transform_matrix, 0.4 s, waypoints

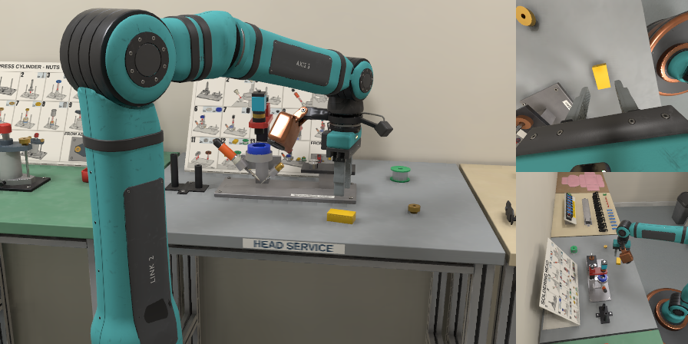R 572 -94 76, 0 0 -100, -99 -17 0, 46. Camera -568 -568 468, 82 49 -28, 51 -86 0
matrix: 0.170 -0.985 -0.003 0.572 -0.985 -0.170 0.002 -0.094 -0.003 0.003 -1.000 0.076; gripper: 0.046

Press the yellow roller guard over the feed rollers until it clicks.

matrix: 0.170 -0.985 -0.004 0.572 -0.985 -0.170 0.002 -0.094 -0.002 0.003 -1.000 0.069
